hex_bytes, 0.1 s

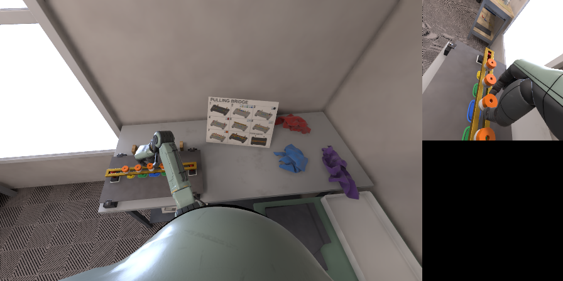R -323 813 454, 0 100 -1, -98 0 20, 15, tips 18 32 148, 21 79 150, 8 54 77, -13 50 68. Base. Head 10 53. Camera 948, 0 80 61, 100 0 0

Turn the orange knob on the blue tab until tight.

8008008007FB7FE9ADFF78008008008008008008008008007FA80C7FC800800800800800
